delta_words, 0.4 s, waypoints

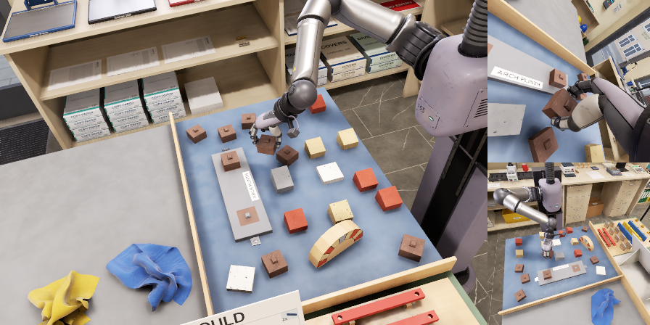R -11 763 779, 0 100 1, -94 0 33, 43, tips 13 11 104, 20 66 105, 6 66 105, -9 36 47. Base. Camera 868, -7 73 68, 100 10 0

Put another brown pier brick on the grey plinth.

R left 50 down 21 near 137 ccw 27 close 15t502522496i499489498m499490497r500500500 B500500500
